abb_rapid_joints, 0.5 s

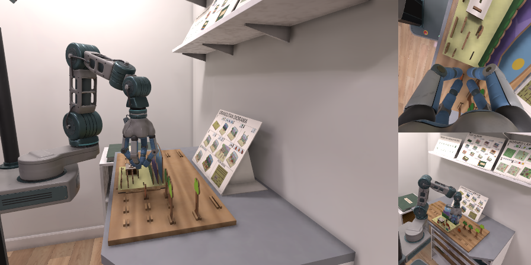R joints -26 83 1 117 0 62 -26, 378 -186 127, 0 0 -100, 86 -51 0, 20, tips 0 -19 158, 20 0 158, 0 20 158, -20 0 158. Torso joints 571. Base. Camera 200 -1030 410, 42 88 -20, 90 -43 1
MoveAbsJ [-26.3,83.1,1.2,117.4,0.0,61.5,-26.0], vmax, fine, tool0;
g_MoveTo 20.2;
Set_thumb [0.0,-19.4,157.7];
Set_index [20.0,0.0,157.6];
Set_middle [0.0,19.8,157.6];
Set_ring [-19.6,0.0,157.7];
Set_torso [570.6];
Set_base [0.0,0.0,0.0];

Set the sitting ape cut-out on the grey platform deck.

MoveAbsJ [-27.1,88.3,12.3,109.0,-0.1,58.7,-10.3], vmax, fine, tool0;
g_MoveTo 21.1;
Set_thumb [0.0,-21.4,157.7];
Set_index [22.0,0.0,157.6];
Set_middle [0.0,21.7,157.7];
Set_ring [-21.6,0.0,157.7];
